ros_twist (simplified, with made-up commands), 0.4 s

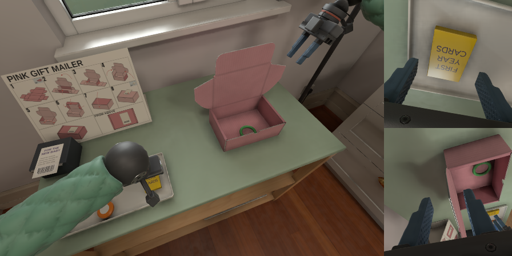R 943 -303 226, -6 49 -87, -100 -5 4, 40. L 722 280 57, 26 3 -97, -10 99 0, 74. Base. Camera 482 161 579, 59 -9 -80, -23 -97 -6

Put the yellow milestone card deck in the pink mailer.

right_twist: {linear: {x: -0.001, y: 0.000, z: 0.001}, angular: {x: 0.00, y: 0.00, z: 0.00}}
right_gripper: {position: 0.040}
left_twist: {linear: {x: 0.005, y: -0.003, z: -0.045}, angular: {x: 0.00, y: 0.00, z: 0.00}}
left_gripper: {position: 0.074}
cmd_vel: {linear: {x: 0.000, y: 0.000}, angular: {z: 0.000}}
